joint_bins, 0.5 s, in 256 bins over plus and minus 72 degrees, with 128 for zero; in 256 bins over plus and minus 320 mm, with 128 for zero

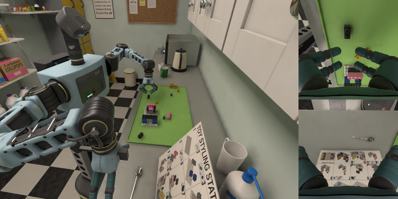R joints 99 66 -79 96 96 -108 -74, 465 -351 223, 0 0 -100, -25 97 0, 112, tips 19 -95 113, 19 94 113, -19 94 113, -19 -94 113. L joints 81 112 -90 138 -87 74 43, 291 353 66, 6 -17 -98, 95 30 1, 25, tips 19 21 109, 19 -21 109, -19 -21 109, -19 21 109. Torso joints 730. Base. Camera 646 -520 636, -31 77 -55, 93 37 0

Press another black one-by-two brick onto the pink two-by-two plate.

128 128 128 128 128 128 128 255 128 128 128 128 128 128 128 128 128 128 128 128 126 129 127 128 127 125 126 58 128 128 128 128 128 128 128 128 128 128 128 128 128 128 128 128
